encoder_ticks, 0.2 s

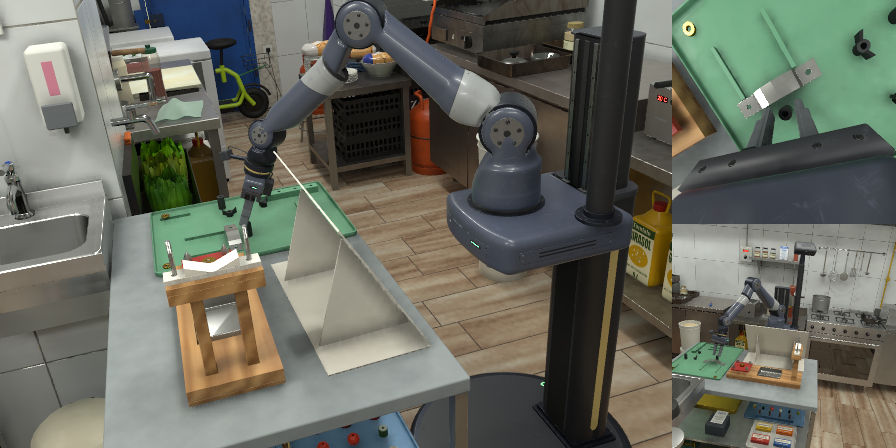R joints 31 58 71 12 30 -26, 597 -298 914, 36 -9 -93, -25 -97 0, 31. Torso joints 585. Base. Camera 722 1129 1556, -22 -87 -43, -96 28 -8
2404,2708,2861,2188,2391,1747,31,585,0,0,2048

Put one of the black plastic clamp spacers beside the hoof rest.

2403,2723,2860,2192,2377,1742,30,585,0,0,2048
